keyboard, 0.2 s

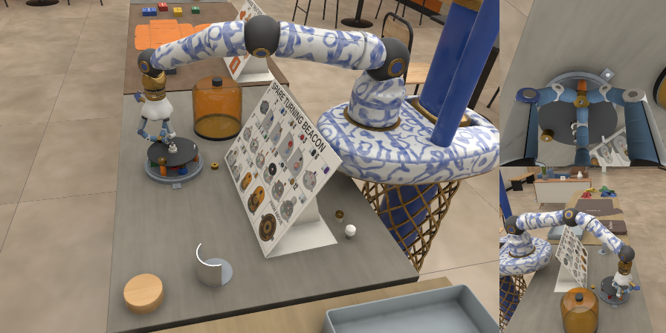R -253 658 997, 0 100 -1, 94 0 34, 18, tips 0 -18 132, 13 7 132, -15 8 133. Base. Camera 722, 2 60 80, 100 -4 0

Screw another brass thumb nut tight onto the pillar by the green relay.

> e22 x15
